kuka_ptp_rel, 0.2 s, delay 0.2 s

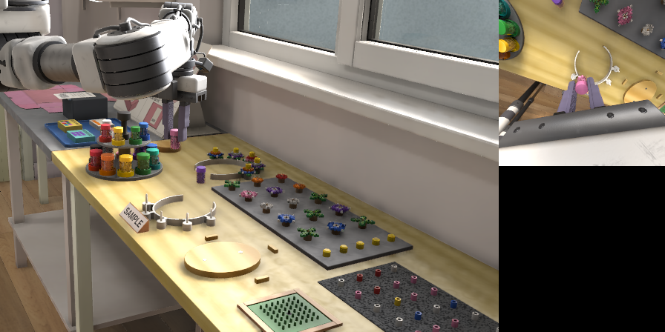R joints 69 96 -78 141 104 -94 25, 537 9 157, -1 -1 -100, 74 -68 0, 21. Torso joints 577. Base. Camera 256 -1178 488, 33 89 -31, 94 -33 5

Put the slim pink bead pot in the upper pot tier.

PTP_REL {A1 -9.20, A2 2.75, A3 0.20, A4 -1.77, A5 1.92, A6 1.57, A7 7.58}
GRIP(16.2)
